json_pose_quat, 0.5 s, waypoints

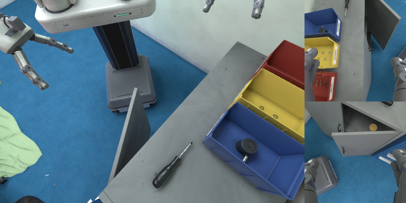R 527 -86 1126, 32 47 -83, 91 -40 12, 126, tips 0 -75 146, 12 74 147, -12 74 147. L 482 457 1172, 54 -30 -79, -76 -58 -30, 126, tips 0 75 145, 12 -74 147, -12 -74 147. Camera 859 177 1472, -41 1 -91, 18 98 -7
{"right": {"position": [0.527, -0.086, 1.126], "rotation": [0.108, -0.791, -0.537, -0.274], "gripper": 0.126, "thumb": [0.000, -0.075, 0.146], "index": [0.012, 0.074, 0.147], "middle": [-0.012, 0.074, 0.147]}, "left": {"position": [0.482, 0.457, 1.172], "rotation": [0.002, 0.826, -0.459, 0.327], "gripper": 0.126, "thumb": [0.000, 0.075, 0.145], "index": [0.012, -0.074, 0.147], "middle": [-0.012, -0.074, 0.147]}}

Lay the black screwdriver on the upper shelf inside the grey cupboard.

{"left": {"position": [0.540, 0.416, 1.142], "rotation": [-0.003, 0.820, -0.464, 0.335], "gripper": 0.093, "thumb": [0.000, 0.058, 0.146], "index": [0.012, -0.051, 0.147], "middle": [-0.012, -0.051, 0.147]}}
